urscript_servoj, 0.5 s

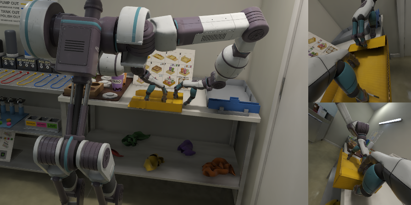R joints -30 110 8 102 14 42 48, 548 -392 854, 13 39 -91, 30 86 41, 49, tips 21 24 153, 30 94 155, 6 93 154. L joints 86 16 -89 106 37 -62 43, 570 -238 820, 1 0 -100, -60 80 -1, 103, tips 21 4 153, 30 -119 155, 6 -120 153. Torso joints 466. Base. Camera -1121 -403 1452, 93 10 -35, 13 -99 6
servoj([-0.5163, 1.9190, 0.1350, 1.7824, 0.2395, 0.7413, 0.8337]) # right
rq_move(150) # right
set_thumb([0.021, 0.024, 0.153]) # right
set_index([0.030, 0.094, 0.155]) # right
set_middle([0.006, 0.093, 0.154]) # right
servoj([1.5085, 0.2782, -1.5500, 1.8501, 0.6536, -1.0836, 0.7428]) # left
rq_move(35) # left
set_thumb([0.021, 0.004, 0.153]) # left
set_index([0.030, -0.119, 0.155]) # left
set_middle([0.006, -0.120, 0.153]) # left
set_torso([0.466])
set_base([0.000, 0.000, 0.0000])

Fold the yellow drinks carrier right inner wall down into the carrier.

servoj([-0.5167, 2.0891, 0.0913, 1.7873, 0.1787, 0.6750, 0.8863]) # right
rq_move(174) # right
set_thumb([0.021, 0.031, 0.152]) # right
set_index([0.030, 0.087, 0.154]) # right
set_middle([0.006, 0.089, 0.154]) # right
servoj([1.4970, 0.2790, -1.5578, 1.8388, 0.6448, -1.0712, 0.7413]) # left
rq_move(37) # left
set_thumb([0.022, 0.003, 0.153]) # left
set_middle([0.005, -0.119, 0.154]) # left
set_base([0.000, 0.000, -0.0002])
